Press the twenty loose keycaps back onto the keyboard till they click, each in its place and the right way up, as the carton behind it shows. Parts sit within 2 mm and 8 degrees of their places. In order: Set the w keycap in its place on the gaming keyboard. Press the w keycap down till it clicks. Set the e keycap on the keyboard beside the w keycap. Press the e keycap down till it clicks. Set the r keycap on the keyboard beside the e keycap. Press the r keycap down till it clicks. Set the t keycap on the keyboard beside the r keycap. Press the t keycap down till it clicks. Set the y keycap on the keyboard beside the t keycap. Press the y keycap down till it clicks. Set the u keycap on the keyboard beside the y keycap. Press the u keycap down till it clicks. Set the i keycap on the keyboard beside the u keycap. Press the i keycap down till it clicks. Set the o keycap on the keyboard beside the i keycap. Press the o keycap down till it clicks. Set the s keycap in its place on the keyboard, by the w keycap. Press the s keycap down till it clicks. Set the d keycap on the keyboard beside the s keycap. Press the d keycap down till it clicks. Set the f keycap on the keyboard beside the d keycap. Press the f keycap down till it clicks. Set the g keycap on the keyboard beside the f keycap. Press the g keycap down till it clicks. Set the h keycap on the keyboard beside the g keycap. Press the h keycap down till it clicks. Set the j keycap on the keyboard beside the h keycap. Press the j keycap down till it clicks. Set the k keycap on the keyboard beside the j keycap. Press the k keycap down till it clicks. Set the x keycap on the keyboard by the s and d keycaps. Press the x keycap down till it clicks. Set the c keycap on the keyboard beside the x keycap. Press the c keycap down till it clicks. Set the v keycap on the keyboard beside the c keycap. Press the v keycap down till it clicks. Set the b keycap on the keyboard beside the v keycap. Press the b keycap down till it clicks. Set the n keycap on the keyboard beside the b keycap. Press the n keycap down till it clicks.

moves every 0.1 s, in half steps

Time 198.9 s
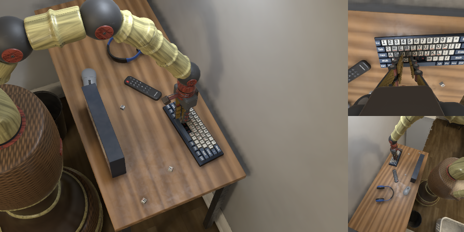C559 R524837456500600500550500413018e459687435

hold
hold
hold
hold
R496502498
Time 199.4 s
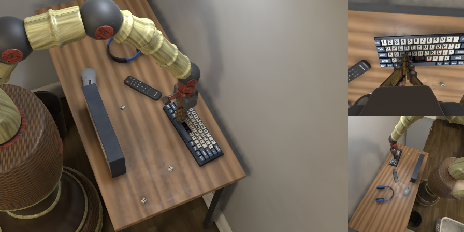C559 R524837456500600500550500413000e459687435

R496510498
R494518497
R492518497
R489526495
R487534494
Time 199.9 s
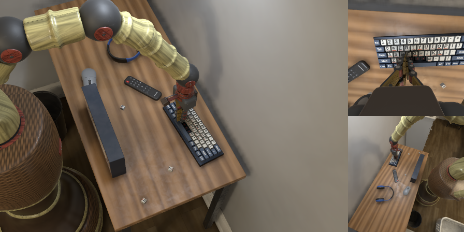C559 R524838456501600501550500413000e459689435

hold
hold
R492518497
R496506498
R498496498
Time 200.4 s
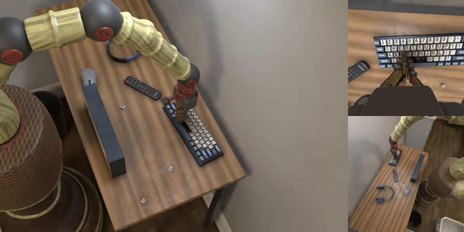C559 R524838456500600500550500413000e460689435

R498488498
R499482496
R495478489500496498524
R490482467500488500500
R485488442500478500500
